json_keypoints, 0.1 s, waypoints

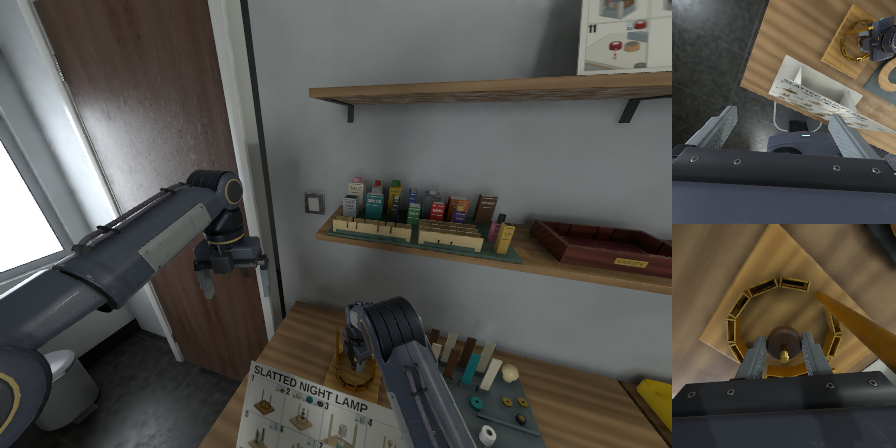R 575 -100 828, 0 0 -100, -92 -40 0, 41. L 457 186 1260, 0 0 -100, 0 -100 0, 110. Base. Camera 66 -4 1591, 91 -5 -41, -5 -100 0
{"right": {"points": [574.5, -100.0, 947.9, 602.6, -87.4, 828.0, 546.7, -111.8, 827.8]}, "left": {"points": [457.2, 186.4, 1380.0, 457.0, 121.3, 1260.1, 457.0, 251.3, 1260.0]}, "base": [0.0, 0.0, 0.000]}

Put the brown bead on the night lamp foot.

{"right": {"points": [574.3, -99.8, 921.9, 598.6, -89.2, 802.0, 550.8, -110.0, 801.8]}, "left": {"points": [456.9, 185.5, 1380.2, 456.8, 120.5, 1260.2, 456.8, 250.5, 1260.2]}, "base": [0.8, 0.1, 0.001]}
